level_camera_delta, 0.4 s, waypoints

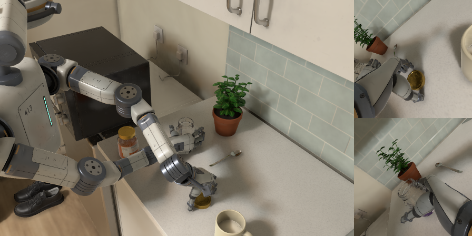R 37 803 1011, 14 20 97, 99 1 -15, 96, tips 15 -11 123, 20 104 125, 4 104 126, -12 102 122, -28 101 104. L 78 843 711, 0 100 0, -71 0 -71, 88, tips 15 3 124, 21 -95 125, 4 -107 124, -13 -94 122, -28 -95 106. Camera 857, 0 60 80, 100 0 0

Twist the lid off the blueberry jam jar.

R500501500500500500500t499498500i501501500m500503500r500505500l500504498 L499486500500500500494t500498501i500501500m499508501r500500500l500500500
